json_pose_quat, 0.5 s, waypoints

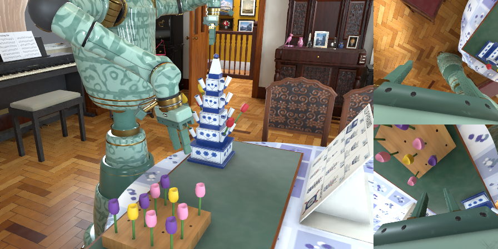R 335 -469 212, 22 8 -97, -71 70 -11, 39. L 346 340 422, 0 0 -100, 1 -100 0, 110. Base. Camera 469 -1248 568, -14 93 -34, 99 16 1
{"right": {"position": [0.335, -0.469, 0.212], "rotation": [0.119, -0.388, 0.914, -0.008], "gripper": 0.039}, "left": {"position": [0.346, 0.340, 0.422], "rotation": [0.001, 1.000, 0.004, -0.001], "gripper": 0.110}, "base": [0.000, 0.000, 0.000]}

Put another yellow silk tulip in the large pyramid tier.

{"right": {"position": [0.332, -0.565, 0.176], "rotation": [0.162, -0.249, 0.954, 0.046]}}
